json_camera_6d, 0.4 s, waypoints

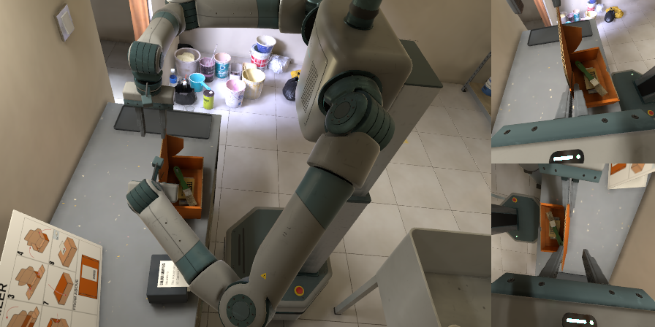R -280 -94 984, -15 63 77, -99 -9 -12, 48. L -268 71 1027, -12 -4 99, 99 9 12, 6. Base. Camera 1012, 12 -64 -76
{"right": {"position": [-0.280, -0.094, 0.984], "rotation": [0.010, 0.775, -0.631, -0.989, -0.087, -0.122], "gripper": 0.048}, "left": {"position": [-0.268, 0.071, 1.027], "rotation": [0.090, -0.995, -0.028, 0.988, 0.086, 0.125], "gripper": 0.006}, "base": [0.000, 0.000, 0.000]}

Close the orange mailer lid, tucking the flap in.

{"right": {"position": [-0.279, -0.073, 1.009], "rotation": [0.013, 0.770, -0.638, -0.989, -0.086, -0.124], "gripper": 0.048}, "left": {"position": [-0.269, 0.071, 1.027], "rotation": [0.096, -0.995, -0.036, 0.988, 0.091, 0.122], "gripper": 0.000}, "base": [0.000, 0.000, 0.000]}
